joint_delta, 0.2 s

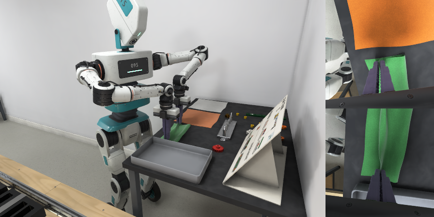R joints 81 14 -94 97 81 -85 -26, 406 -6 30, 0 0 -100, 94 33 0, 2. L joints 106 47 -126 133 -98 65 13, 316 188 30, 0 -1 -100, 94 33 0, 5. Torso joints 393. Base. Camera 1081 -645 538, -69 63 -35, 68 73 -3

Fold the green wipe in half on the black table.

R498504500504499502500515 L498499499501497500503513 B500500500
